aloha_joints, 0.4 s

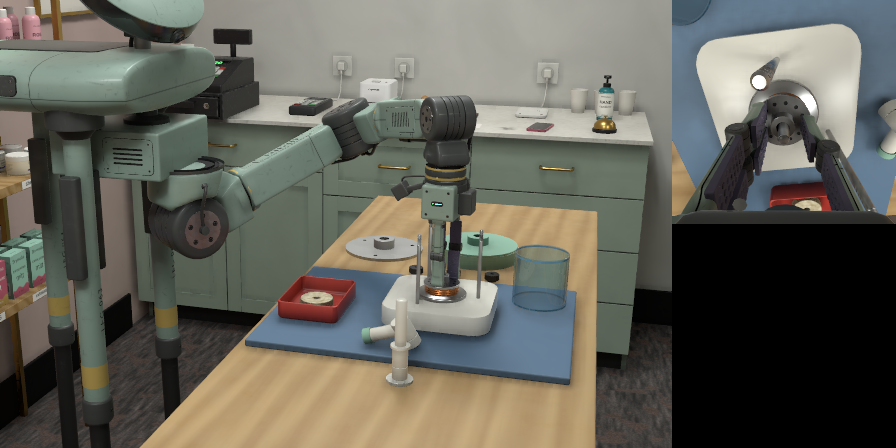R joints -51 111 74 103 66 100 130, 682 -41 88, 0 0 -100, -12 -99 0, 34. Torso joints 602. Base. Camera 879 -1407 564, -25 93 -28, 96 26 0
[-0.888, 1.940, 1.296, 1.793, 1.145, 1.738, 2.271, 0.28, 0.602, 0.000, 0.000, 0.000]

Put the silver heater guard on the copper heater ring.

[-0.890, 1.963, 1.290, 1.778, 1.125, 1.743, 2.280, 0.30, 0.603, 0.000, 0.000, 0.000]
